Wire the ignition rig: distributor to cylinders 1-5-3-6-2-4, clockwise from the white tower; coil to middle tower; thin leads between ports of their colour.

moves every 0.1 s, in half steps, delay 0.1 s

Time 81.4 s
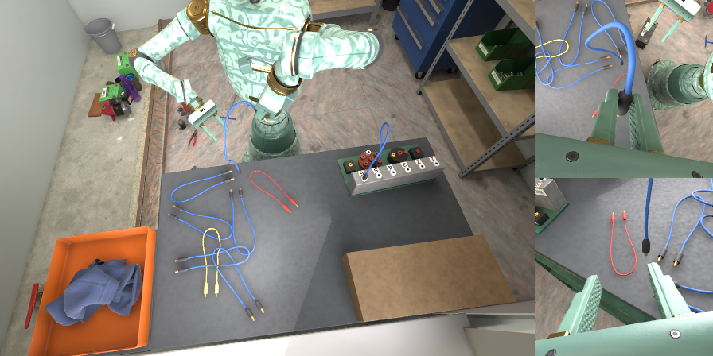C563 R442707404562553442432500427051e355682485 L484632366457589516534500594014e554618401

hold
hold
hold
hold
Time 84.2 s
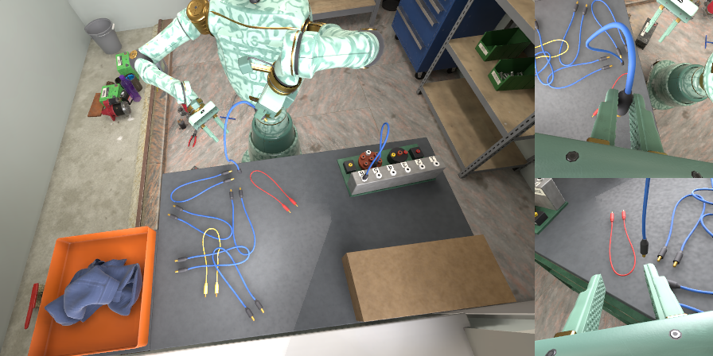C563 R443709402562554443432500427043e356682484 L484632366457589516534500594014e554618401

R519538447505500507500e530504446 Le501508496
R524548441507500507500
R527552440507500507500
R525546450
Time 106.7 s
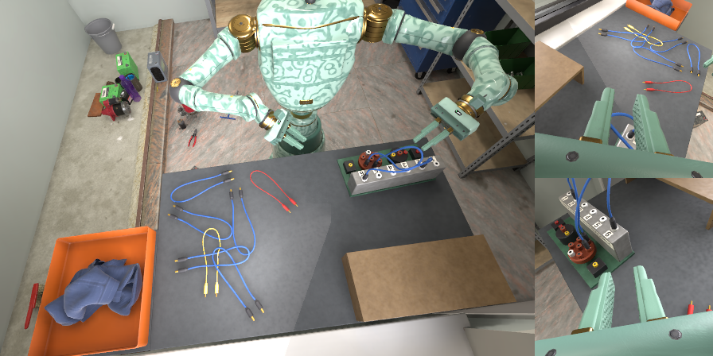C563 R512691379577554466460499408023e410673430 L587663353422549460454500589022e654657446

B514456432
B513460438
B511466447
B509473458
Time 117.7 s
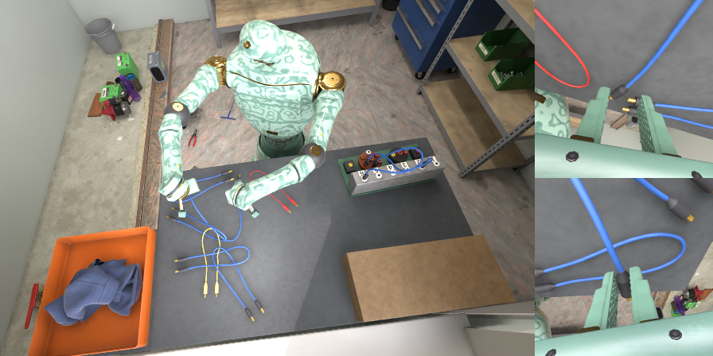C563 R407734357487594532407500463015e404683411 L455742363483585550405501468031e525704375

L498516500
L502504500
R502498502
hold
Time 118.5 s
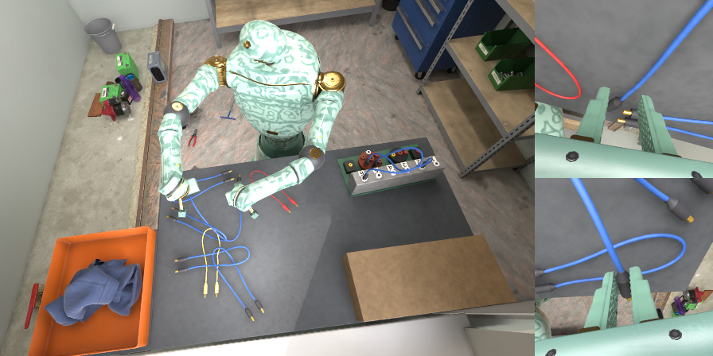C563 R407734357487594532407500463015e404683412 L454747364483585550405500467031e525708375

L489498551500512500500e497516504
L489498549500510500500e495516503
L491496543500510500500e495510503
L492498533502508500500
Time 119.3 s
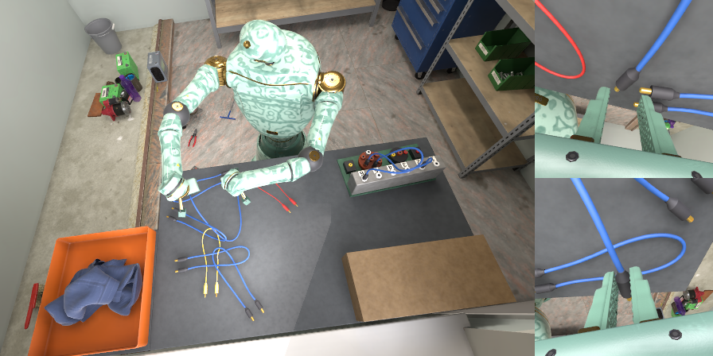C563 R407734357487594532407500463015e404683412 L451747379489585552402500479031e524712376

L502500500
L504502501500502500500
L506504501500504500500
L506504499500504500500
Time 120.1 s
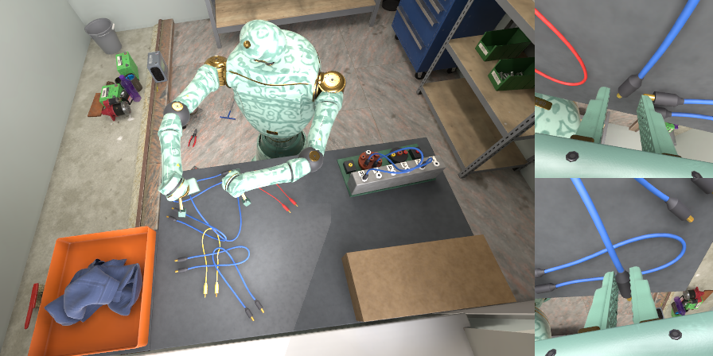C563 R407734357487594532407500463015e404683412 L452749379490585552402500481031e524712376

L502510502
L500510502
L500510502
L500510502
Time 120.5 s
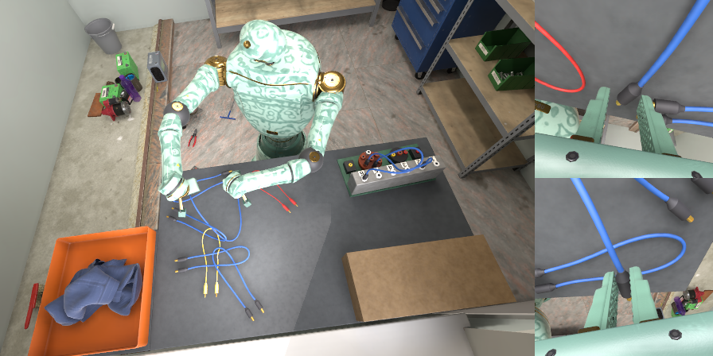C563 R407734357487594532407500463015e404683412 L452751379490585552402500481031e525714376

L502498500
hold
hold
hold
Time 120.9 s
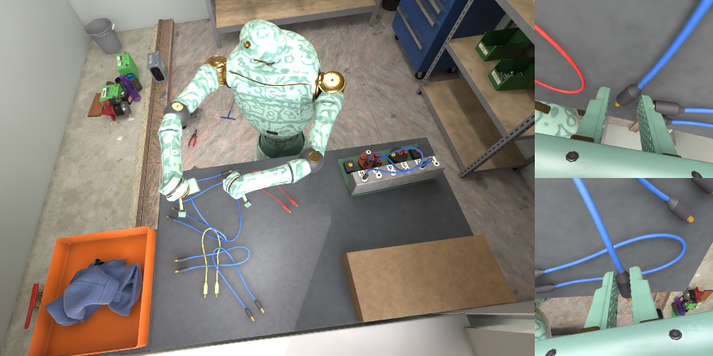C563 R407734357487594532407500463015e404683412 L452751378490585552402500481031e525714376

hold
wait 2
L500494502
L500488502
L500484502
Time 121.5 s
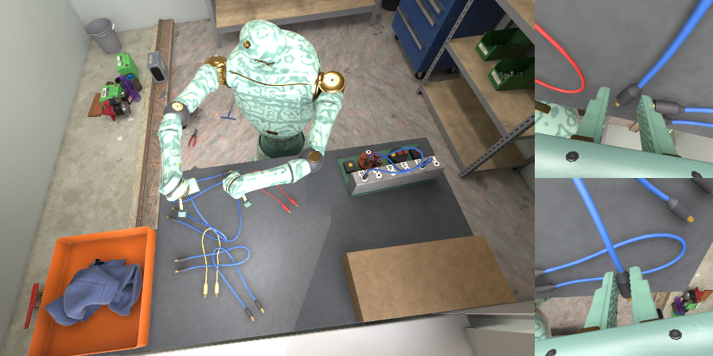C563 R407734357487594532407500463015e404683412 L452751379490585552402500481031e525714376

L500484502500502500500
L498486502498502500500
L496490501
L496496501
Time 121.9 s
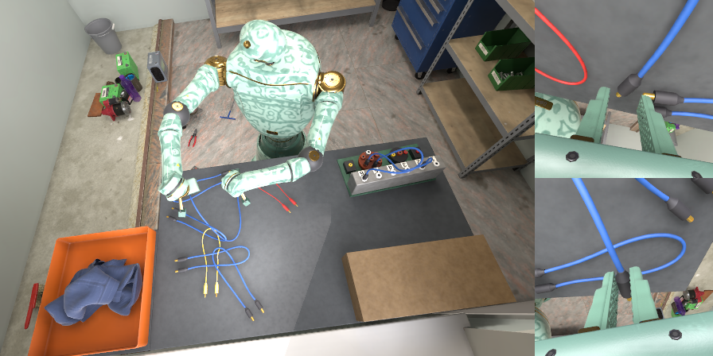C563 R407734357487594532407500463015e404683412 L451748379491585552402500482031e524711376

hold
hold
hold
L499498492500500500494
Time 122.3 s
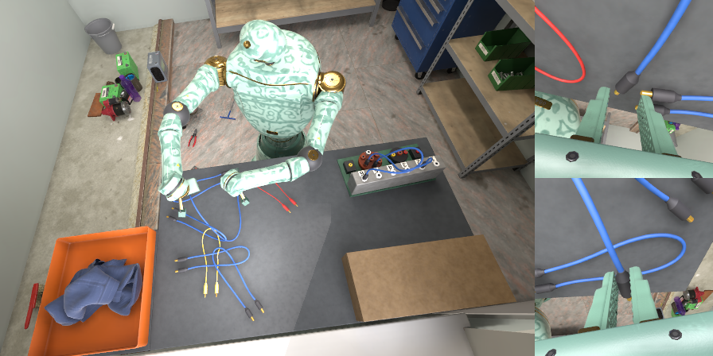C563 R407734357487594532407500463015e404683412 L451748379491585552402500482031e523711376

L499500484
L498504475500502500500
L498506467
L497512471500502500500
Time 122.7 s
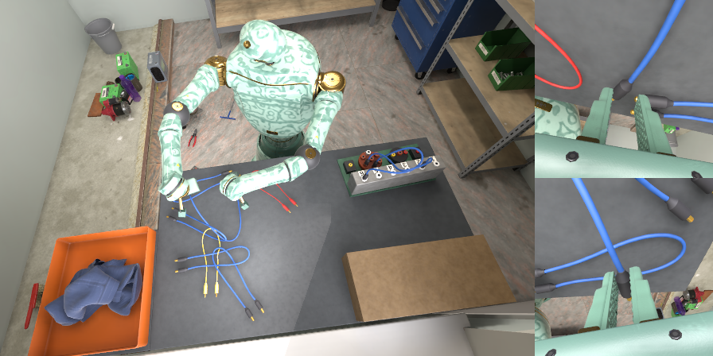C563 R407734357487594532407500463015e404683412 L450748374491585552401500483025e521709377

L498518479
L500516488
L501512496
L500508500
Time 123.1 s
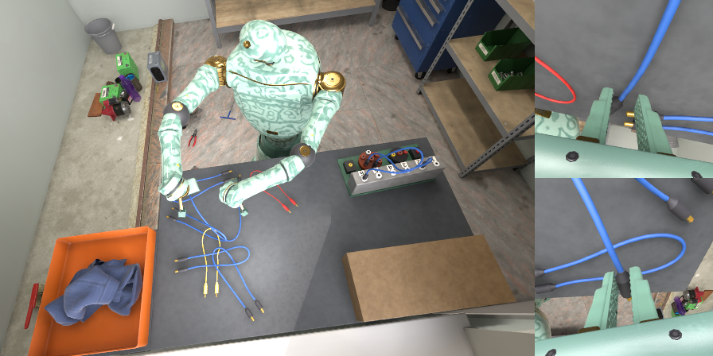C563 R407734357487594532407500463015e404683412 L450752370492585553401500484025e517708378

hold
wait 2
L502500500
L502504500
L500506502
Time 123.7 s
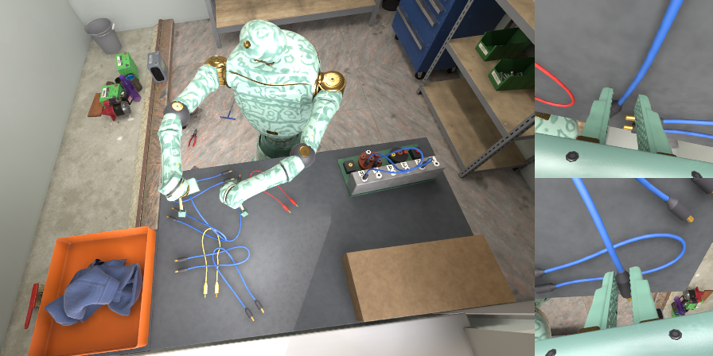C563 R407734357487594532407500463015e404683412 L450753370491585552401500484025e517709378

L500508502
L500508502
L500498502
hold
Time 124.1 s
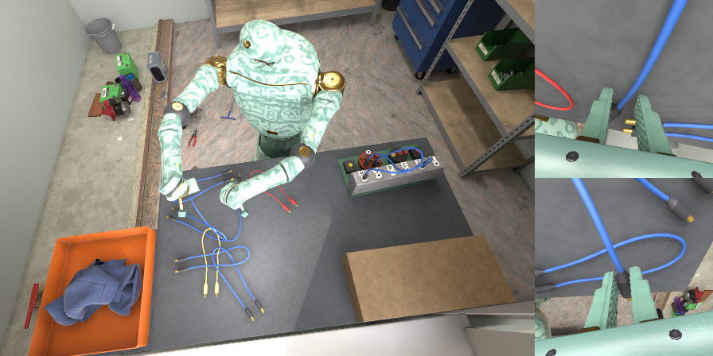C563 R407734357487594532407500463015e404683412 L450754370491585553401500484025e517709378

hold
L502500500
hold
hold
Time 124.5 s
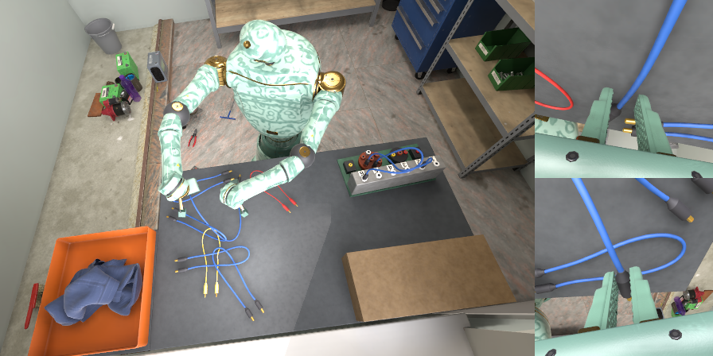C563 R407734357487594532407500463015e404683412 L450754370491585552401500484025e517709378

L502498500500500500531
L504498501
L508498503
L510498504
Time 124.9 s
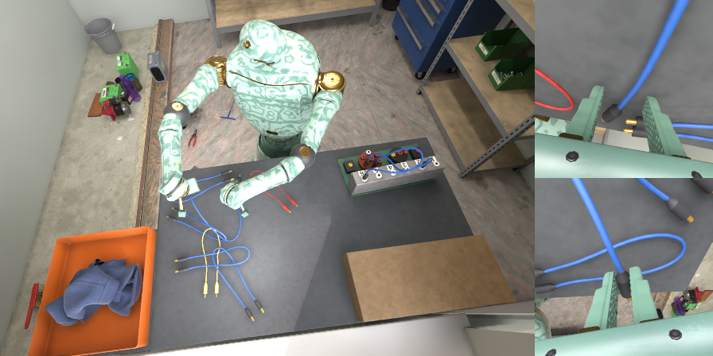C563 R407734357487594532407500463015e404683412 L450754370491585553401500484056e517709378

L508498503
L508498503
L508498501
L506498501
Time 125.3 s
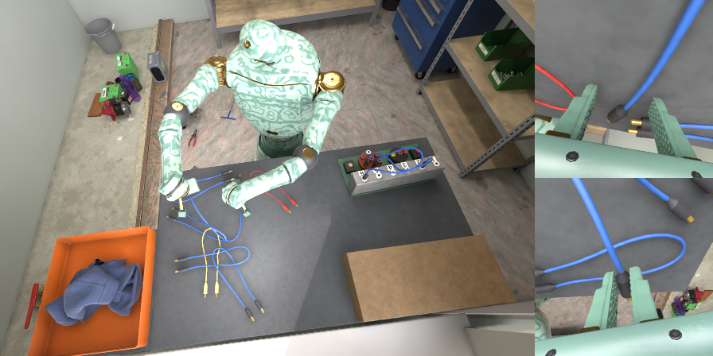C563 R407734357487594532407500463015e404683412 L452754370491585552401500484056e520710377

hold
hold
hold
L499498508500500500471
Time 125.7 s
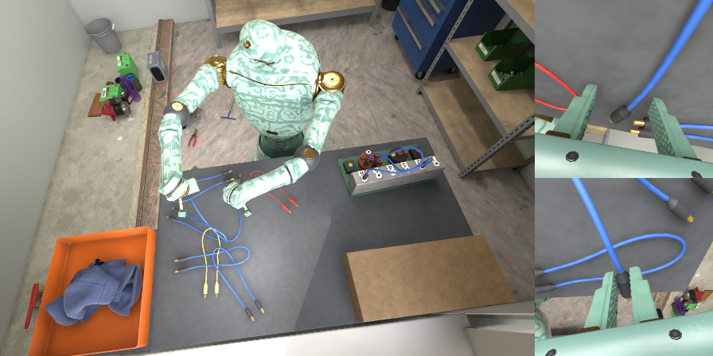C563 R407734357487594532407500463015e404683412 L453754370491585553401500484056e521710377

L497498516
L496500522
L495500528
L495498528
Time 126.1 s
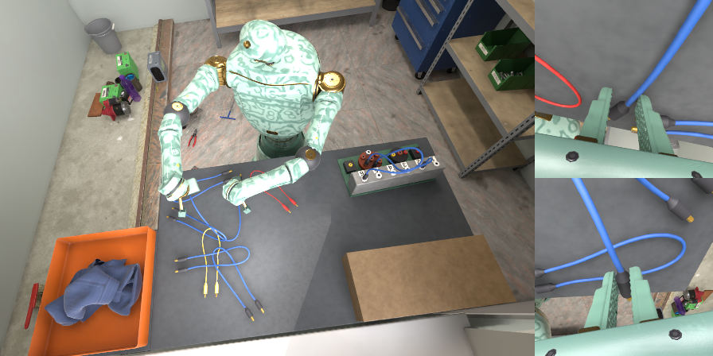C563 R407734357487594532407500463015e404683412 L452754374491585552401500484027e522711377

L496498524
L497500518500500502500
L500500512
L501500506
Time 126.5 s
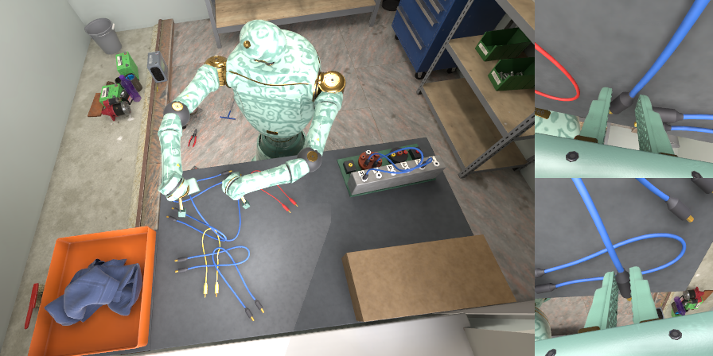C563 R407734357487594532407500463015e404683412 L451754378491585552401499484027e523714377

hold
hold
L500498502500500500473
hold
hold
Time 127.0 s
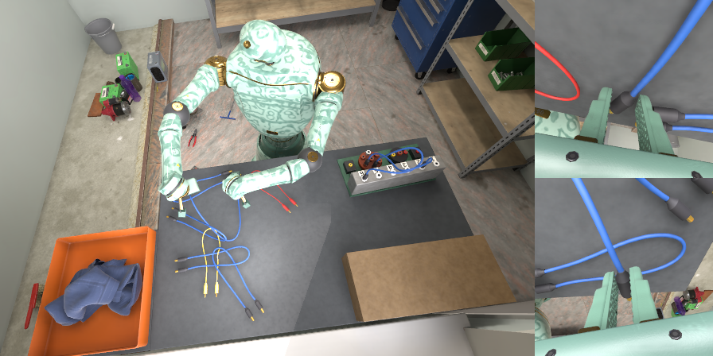C563 R407734357487594532407500463015e404683412 L451754379491585552401499483022e524714377

hold
R500496502 L500498502
R502482500 L500478500
R502462500 L502452498498500500500
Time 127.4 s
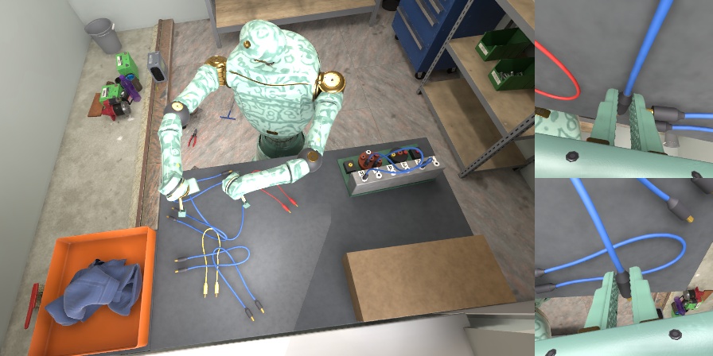C563 R407734357487594532407500463015e404683412 L451754379491585552401499483014e523714377

R506442499494498499500 L507426493494504499500
R509430495490496496500 L513408486490508498500
R512422492485494493500 L518398477484512497500
R518418491481492491500 L524394470480516499500
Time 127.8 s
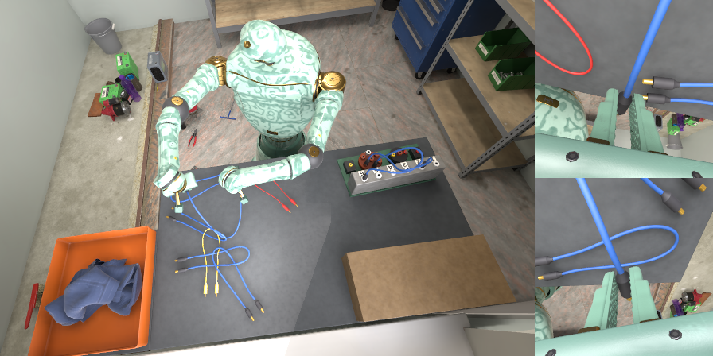C563 R408723356488595528408500462015e406677413 L452739377493587549401499486014e523703375

R522418490478490488500 L529392464476520498500
R527420486476488488500 L531392461472522497500
R529422483472488487500 L535396453467522500500
R534424481468490484500 L539400448465522502500
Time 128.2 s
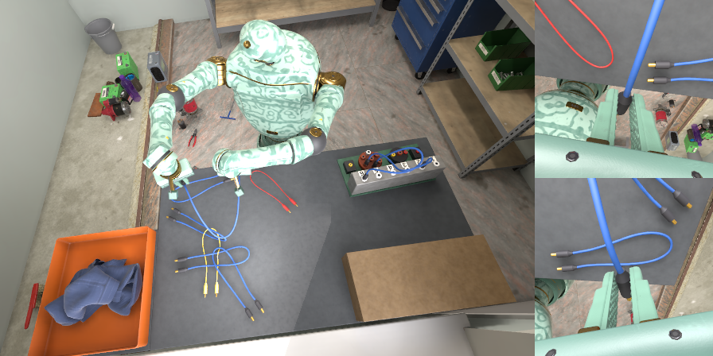C563 R413703353495600509411500453015e403665418 L459713368501595530400500503014e525676378

R540426479467488480500 L543404440463524504500
R543430477467488478500 L546408435461524505500
R549434474463488477500 L549414429456524507500
R553440473460488475500 L552420422454524510500e556466506
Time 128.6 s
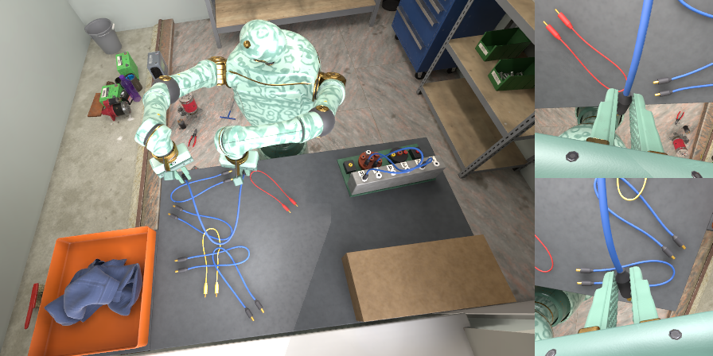C563 R421689349508599487415500447015e401663421 L467695356500600505402499519014e529663382

R562446470458488470500 L553428416451522514500e568484496
R567450465457488468500e470540495 L554436410451520516500e576496493
R574458462455490466500 L557446406448518517500e582514486
R578466461456490464500 L557454406448516521500e592532484
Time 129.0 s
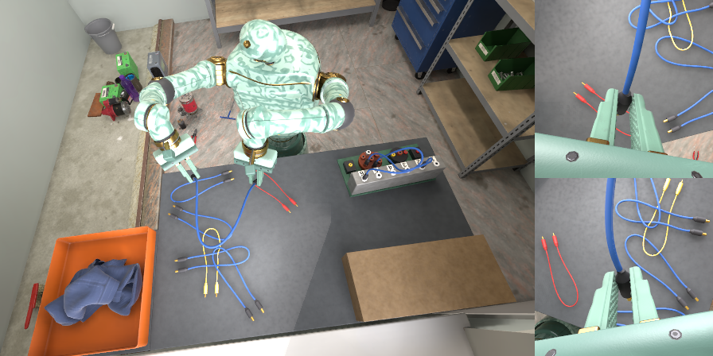C563 R434677342530586460421499439015e395667422 L479679337488595470407500536014e544658382

R584476458456492464500 L555466404447514523500
R586482458456494462500 L553476406449512524500
R578488463461496467500 L547484417455506523500
R564494469468498472500 L538490434464504520500
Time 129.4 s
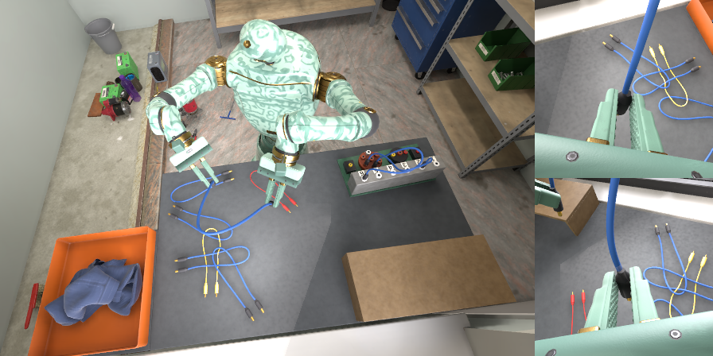C563 R452670333553558438424500435015e392681418 L491671316469573439411501546014e563668378

R548498478475498479500 L526494454473502514500
R533502485484500485500 L517498471482500509500
R517502493491500492500 L507500485491500505500
hold
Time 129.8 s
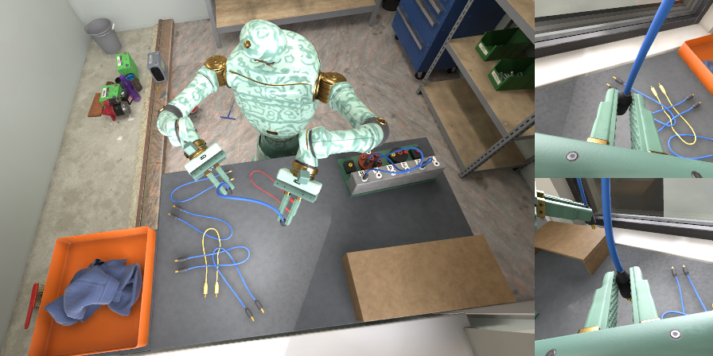C563 R463669328562536430425500434015e394692415 L497669304460555426412500548014e572677377

hold
hold
hold
hold
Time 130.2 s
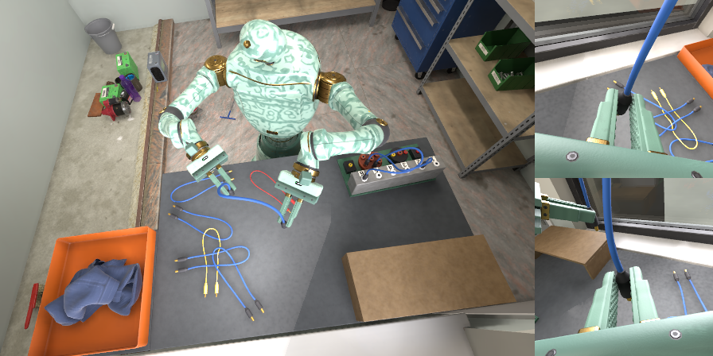C563 R463669327562534429425500434015e395693415 L497669303460553426412500548014e572678377

L499500504
hold
hold
hold
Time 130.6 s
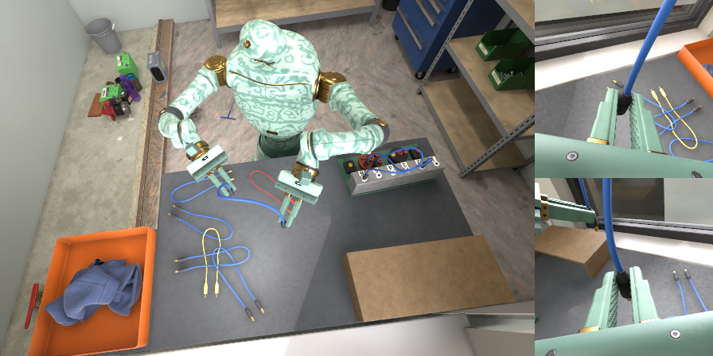C563 R463669327562534429425500434015e395693415 L497670304460553426412500548014e572678377

hold
hold
B499501500
B496503500
B492507500
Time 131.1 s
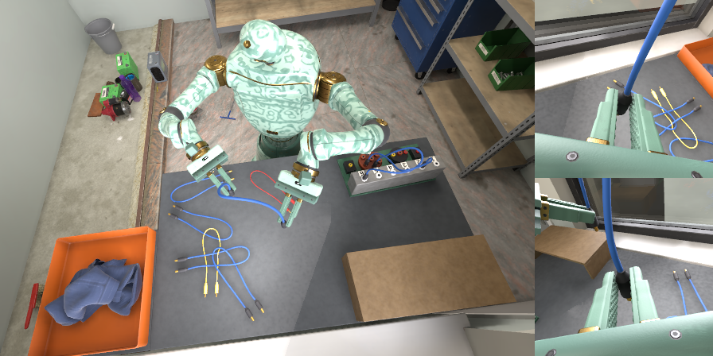C563 R464670327562534429425500434015e395693415 L497670304460554426412500548014e572678377

L504496503498500502500 B487511500
R504496503500500500500 L504496503 B483514500
B479517501
R501498504 B475521501
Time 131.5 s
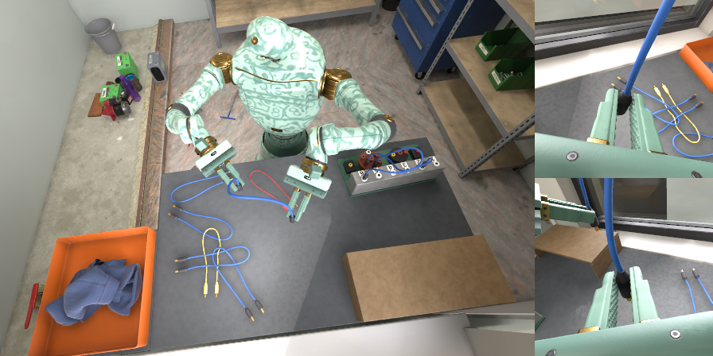C563 R471669332562534430425500434015e400693419 L504670308460553425412500548014e578678381

B471524500
B468526500
L501498504500500500500 B466528501
B463531501
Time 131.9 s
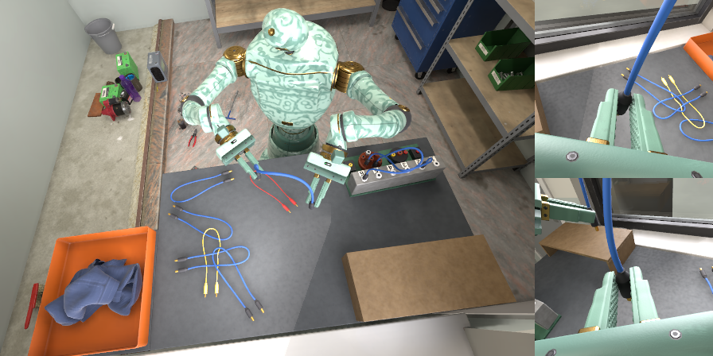C563 R485669342562534430425500434015e414693428 L519670318460553425412500547014e592678390

B460533501
B458535501
B456536501
B455537501
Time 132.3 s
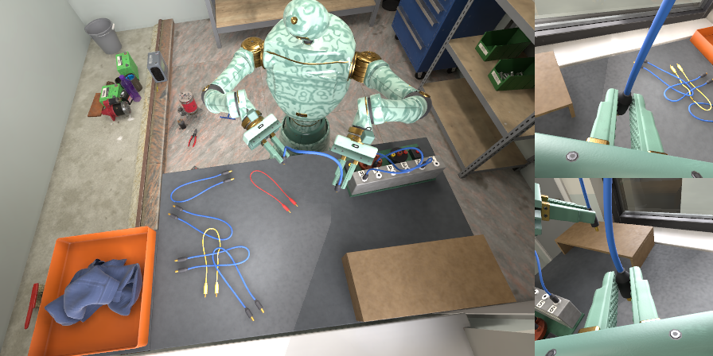C563 R505669355562534430425500433015e433693440 L538670331460553425412500547014e611678403

L502498502 B455537501
B455538501
B455538501
B455537501
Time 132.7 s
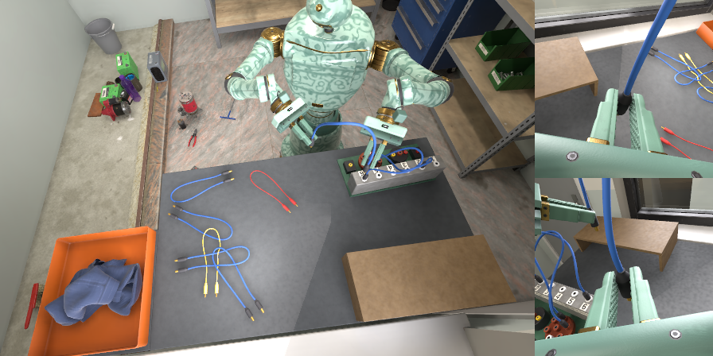C563 R527670369563534430426500433015e454693454 L561670346460553425412500547014e633678418

B456536501
B457535500
B459534500
B462532501
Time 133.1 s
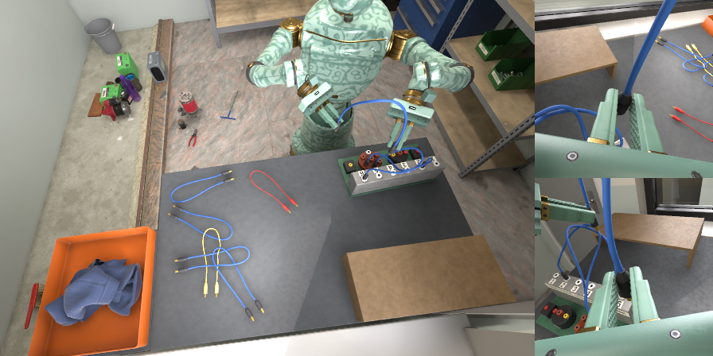C563 R548669384563534430426500433015e475693469 L582670360460553425412500547014e654678433

B465530501
B467527501
B470524500
B474522500
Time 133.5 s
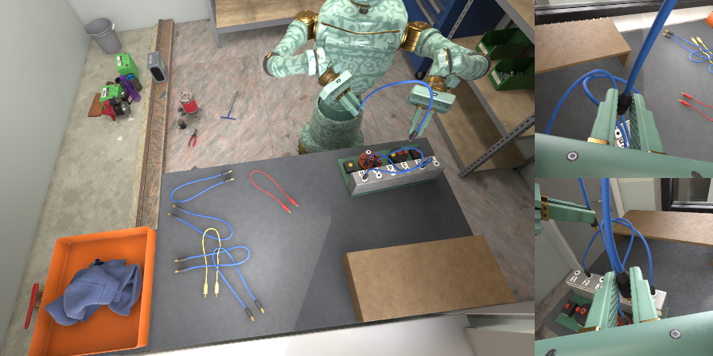C563 R565670395563534430426500433015e493693480 L599670372461553425411500546014e671678445

B478519501
B481515501
B485512500
B490509500
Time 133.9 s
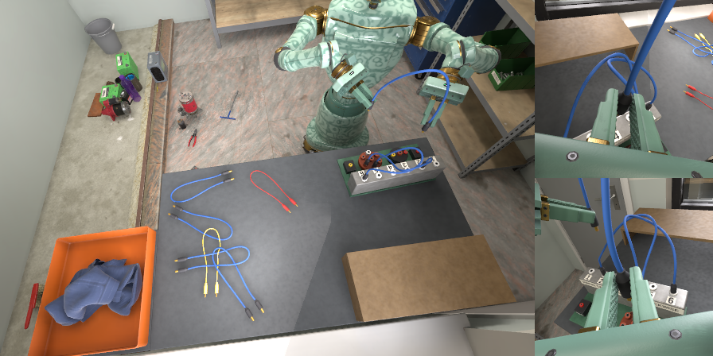C563 R575670402563534430426500433015e504693488 L609670379461553425411500546014e682678453

B495505500
hold
hold
hold
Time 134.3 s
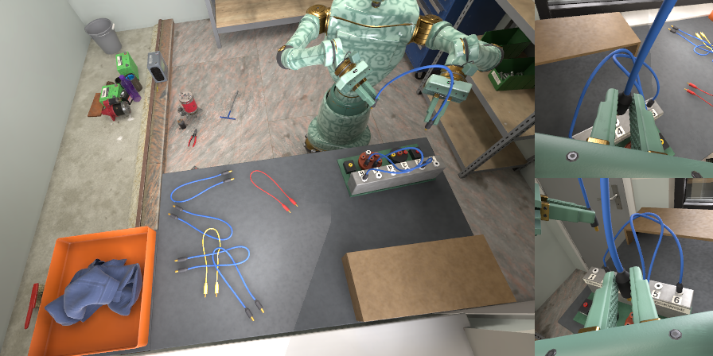C563 R577670403563534430426500433015e507693490 L611670380461553425411500546014e685678455

hold
hold
hold
hold
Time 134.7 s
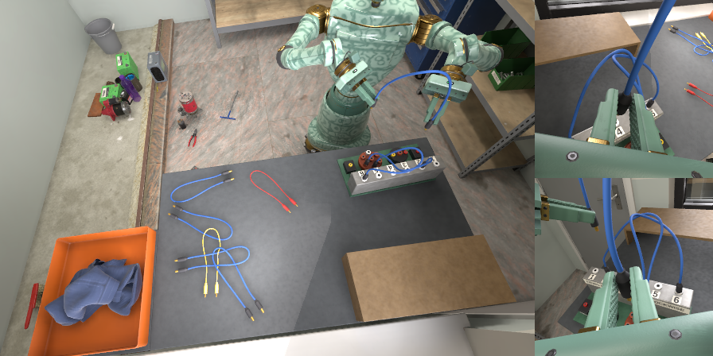C563 R577669403563534430426500433015e507693490 L611670380461553425411500546014e685678455

hold
hold
hold
R500520502 L496516497
R500544502 L493536493
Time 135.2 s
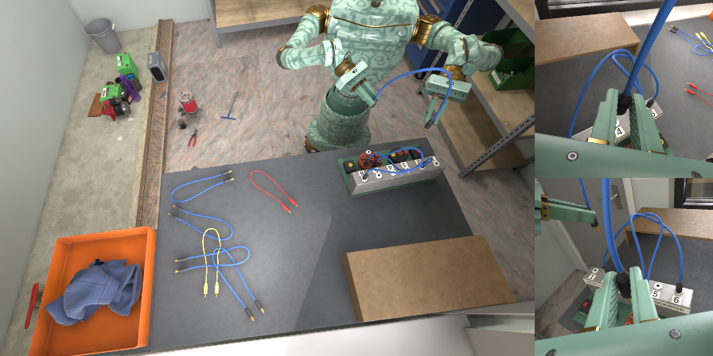C563 R577670403563534430426500433015e507693490 L611670380461553425411500546014e685678455

R500568500 L488558486
R500584500 L485574481
R500596500 L481584479500502500500
R500602502502500502500 L480588476
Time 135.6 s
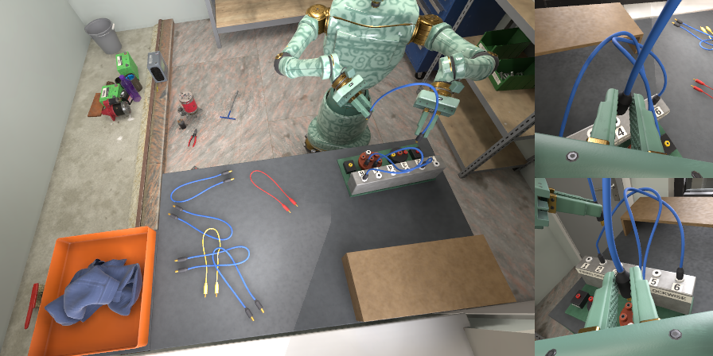C563 R577686403563534430426500433015e504703491 L608684376461553425411500546014e685685453

R500606502 L480592474
R500606502 L480590476
R500590502 L483578481
R500572502 L488564486498502500500
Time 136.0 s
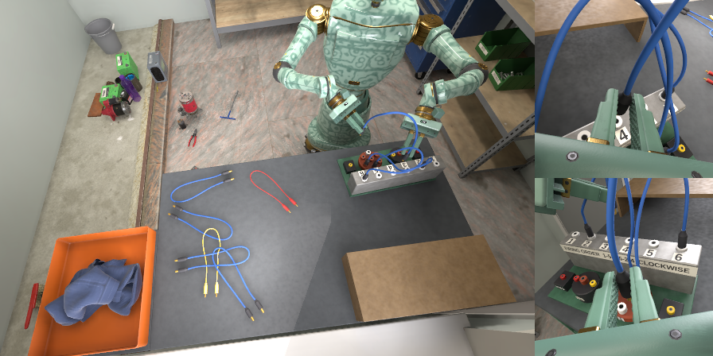C563 R577709403562535430426500433015e502717495 L603704370460553425412500547014e683696451

R502552502 L493544493
R502536502 L496530497
R500518502 L498514500
hold
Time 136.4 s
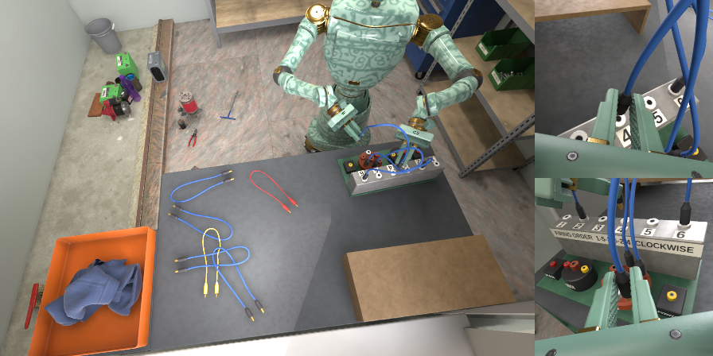C563 R577720403563535430426500433015e502724498 L602714368459553425412500548014e681702451

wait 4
L502498500
hold
hold
hold
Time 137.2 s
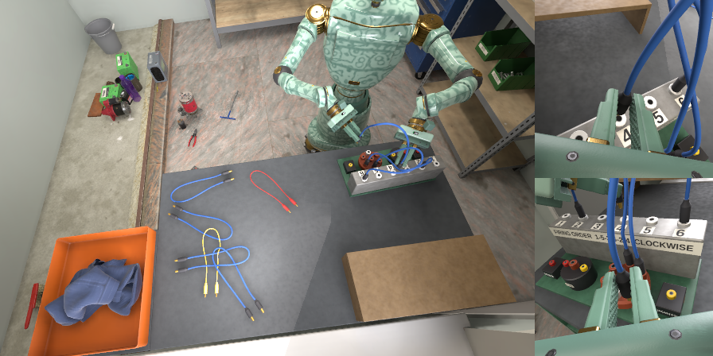C563 R577720403562535430425500433015e502724498 L602714368459553425412500548014e681702451

L500500502
L500504502
L498508502
L498510502
L498508502
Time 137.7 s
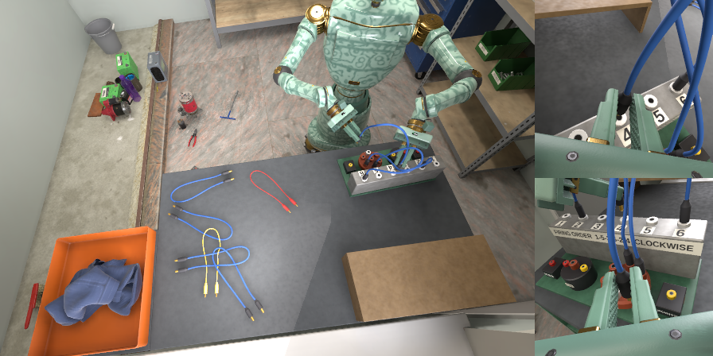C563 R577720403562535430425500433015e502724498 L602715368460553425412500548014e681703451

L498508502
L498508502
L498510502
L498510502502500500500
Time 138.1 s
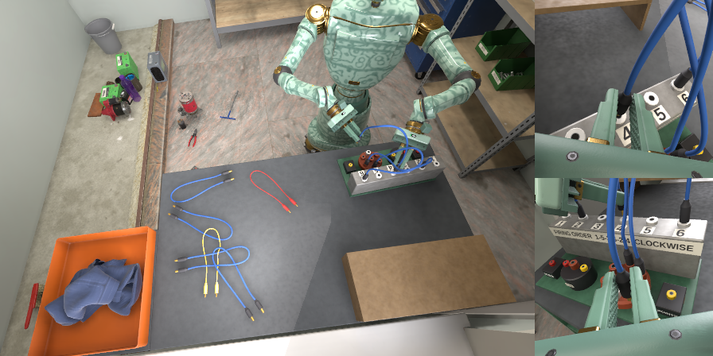C563 R577720403562535430425500433015e502724498 L601717368459552425412500548014e681704451

L500510502
L502510502
L502510502
L502512502
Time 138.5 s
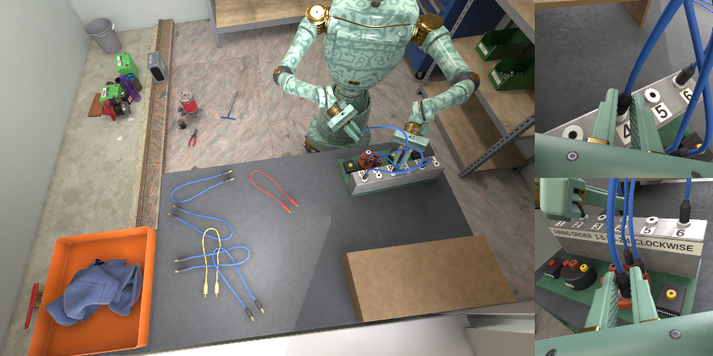C563 R577720403562535430425500433015e502724498 L601719368459552425412500548014e681705451

L502516500
L502520500
L502524500507500497500
R500500498 L502528500
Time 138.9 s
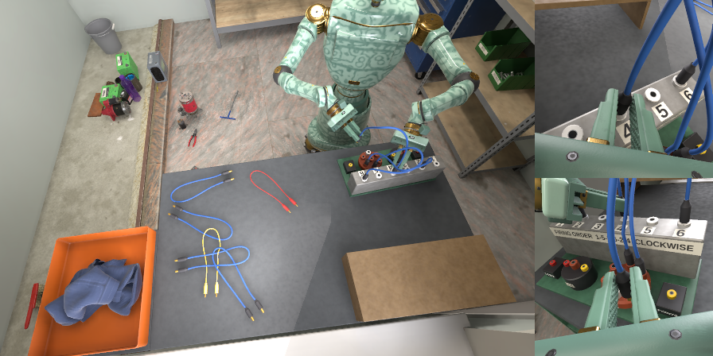C563 R577720403562535430425500433015e502724498 L601720368459551425412500548014e681707451

L502528502509498497500
L502532502
L502536502511500496500
L502542502511500494500
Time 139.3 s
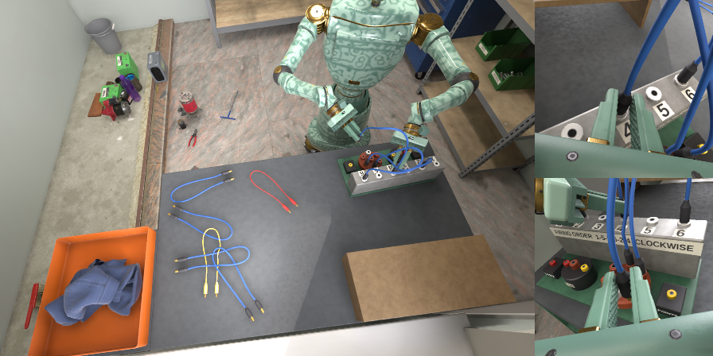C563 R577720403562535430425500433015e502724498 L601721368459551425412500548014e681707451

L502546502513500494500
L502550502515500495500
L502554502
L501504496500500500500
